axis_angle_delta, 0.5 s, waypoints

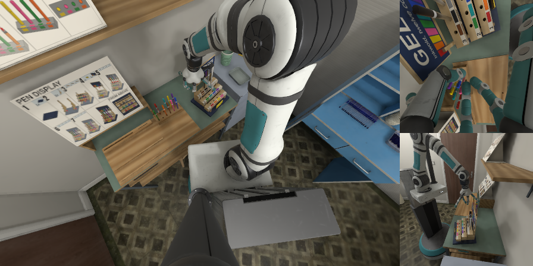R 515 162 1099, 11 5 -99, -81 58 -6, 14, tips 0 -15 147, 113 -37 129, 9 12 147, -9 12 147, -106 -35 136. Base. Camera -3 181 1706, 36 -4 -93, -11 -99 0

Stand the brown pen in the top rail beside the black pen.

position: -4.0 14.2 -4.7; rotation: 0.19 0.15 -0.97 5.5; gripper: 1.4; thumb: 0.0 0.0 0.0; index: 0.0 0.0 0.0; middle: 0.0 0.0 0.0; ring: 0.0 0.0 0.0; little: -0.5 -0.1 -0.4
base: 0.0 0.0 0.0
